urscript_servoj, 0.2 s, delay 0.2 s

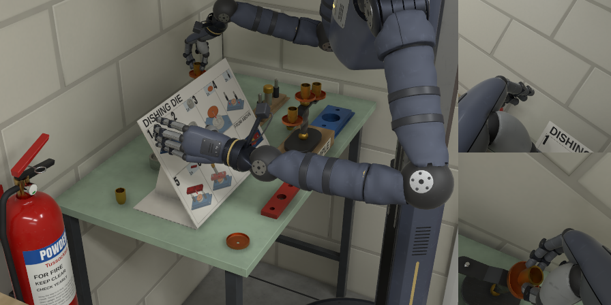R joints -7 28 17 108 8 -77 37, 440 -488 174, 0 -1 -100, 73 -68 0, 19, tips 15 31 123, 23 64 124, 5 64 124, -10 40 62, -21 40 56. L joints -9 42 -23 113 19 7 82, 476 134 303, 36 -91 -18, -90 -29 -32, 96, tips 15 12 123, 21 -106 124, 4 -106 125, -13 -107 122, -28 -104 102. Torso joints 943. Base. Camera 447 1399 989, -4 -86 -51, -100 6 -2
servoj([-0.1197, 0.4959, 0.2923, 1.8794, 0.1444, -1.3413, 0.6376]) # right
rq_move(206) # right
set_thumb([0.015, 0.031, 0.123]) # right
set_index([0.023, 0.064, 0.124]) # right
set_middle([0.005, 0.064, 0.124]) # right
set_ring([-0.010, 0.040, 0.062]) # right
set_little([-0.021, 0.040, 0.056]) # right
servoj([-0.1609, 0.7255, -0.3948, 1.9784, 0.3347, 0.1218, 1.4391]) # left
rq_move(0) # left
set_thumb([0.015, 0.012, 0.123]) # left
set_index([0.021, -0.106, 0.124]) # left
set_middle([0.004, -0.106, 0.125]) # left
set_ring([-0.013, -0.107, 0.122]) # left
set_little([-0.028, -0.104, 0.102]) # left
set_torso([0.943])
set_base([0.000, 0.000, 0.0000])

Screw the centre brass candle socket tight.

servoj([-0.0406, 0.4054, 0.2712, 1.8358, -0.0579, -1.4390, 0.8101]) # right
rq_move(247) # right
set_thumb([0.018, 0.061, 0.111]) # right
set_index([0.021, 0.051, 0.120]) # right
set_middle([0.005, 0.050, 0.119]) # right
set_ring([-0.010, 0.041, 0.058]) # right
set_little([-0.021, 0.040, 0.053]) # right
servoj([-0.1502, 0.7220, -0.4016, 1.9724, 0.3343, 0.1165, 1.4397]) # left
set_base([0.000, 0.000, -0.0001])
